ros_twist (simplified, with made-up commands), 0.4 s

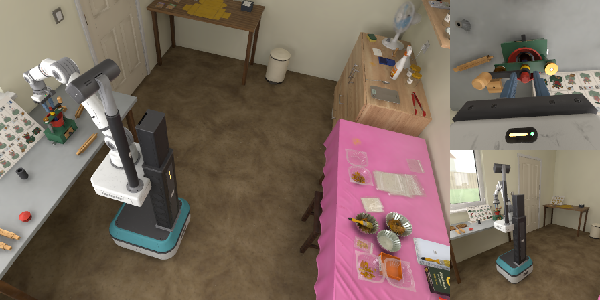R 606 -139 226, 0 0 -100, 0 100 0, 32. Base. Camera -667 831 1441, 12 -63 -77, -96 -27 7

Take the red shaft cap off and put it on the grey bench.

twist: {linear: {x: -0.001, y: 0.001, z: -0.002}, angular: {x: 0.00, y: 0.00, z: 0.00}}
gripper: {position: 0.000}
cmd_vel: {linear: {x: 0.000, y: 0.000}, angular: {z: 0.000}}
